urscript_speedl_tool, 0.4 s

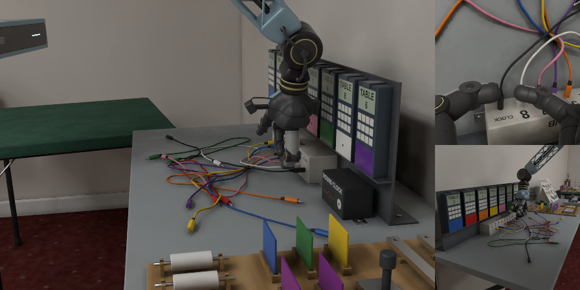R 142 354 1138, -9 96 26, -11 -27 96, 16, tips 0 -21 157, 30 120 161, 0 18 160, -30 122 160. Base. Camera 411, -1 27 96, 100 3 0

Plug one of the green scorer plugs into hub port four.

speedl(in_tool([0.088, 0.120, 0.012, 0.04, -0.36, 1.31]), a=5)
rq_move(228)
set_thumb([0.000, 0.000, 0.000])
set_index([0.000, -0.006, 0.005])
set_middle([0.000, 0.000, 0.000])
set_ring([0.000, 0.000, 0.000])
set_base([0.000, 0.000, 0.000])
